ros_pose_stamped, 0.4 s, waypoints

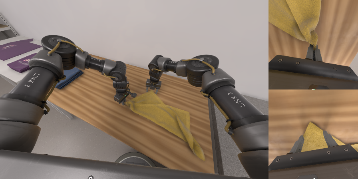R 637 -98 159, 4 -1 -100, -20 -98 0, 66. L 490 117 180, 0 0 -100, -86 51 0, 3. Base. Head 5 48. Camera 129 7 738, 67 6 -74, 9 -100 0
right_pose: {position: {x: 0.6367, y: -0.0976, z: 0.1594}, orientation: {x: 0.995, y: -0.099, z: 0.018, w: 0.001}}
right_gripper: {position: 0.0665}
left_pose: {position: {x: 0.4896, y: 0.1167, z: 0.1795}, orientation: {x: 0.494, y: -0.870, z: 0.001, w: 0.002}}
left_gripper: {position: 0.0029}
base: {forward: 0.0000, left: 0.0000, turn_left: 0.000}
head: {pan: 0.088, tilt: 0.838}

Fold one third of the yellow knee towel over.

right_pose: {position: {x: 0.6367, y: -0.0976, z: 0.1474}, orientation: {x: 0.995, y: -0.100, z: 0.019, w: 0.001}}
left_pose: {position: {x: 0.4901, y: 0.1170, z: 0.1791}, orientation: {x: 0.499, y: -0.867, z: 0.001, w: 0.002}}
left_gripper: {position: 0.0000}
base: {forward: 0.0000, left: 0.0000, turn_left: 0.001}
head: {pan: 0.091, tilt: 0.837}
